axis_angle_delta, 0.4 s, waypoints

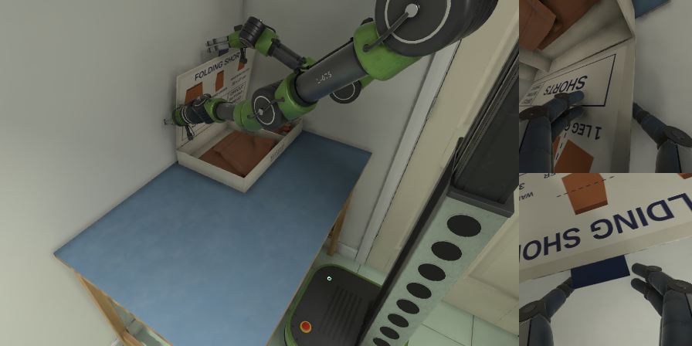R 813 -217 426, 92 0 -38, 7 98 17, 72, tips 0 -45 145, 12 45 147, -12 43 146. L 835 6 199, 64 -50 -59, 61 79 0, 60, tips 0 39 145, 12 -38 146, -12 -38 147. Base. Camera 46 737 822, 39 -66 -65, -85 -52 2

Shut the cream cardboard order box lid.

right position: 0.7 0.0 0.0; rotation: -0.03 1.00 0.03 9.3; gripper: 7.3; thumb: 0.0 -0.1 0.0; index: 0.0 0.0 -0.1; middle: 0.0 0.0 0.0
left position: 0.0 0.0 0.0; gripper: 6.0; thumb: 0.0 0.0 0.0; index: 0.0 0.0 0.0; middle: 0.0 0.0 0.0
base: 0.0 0.0 0.0
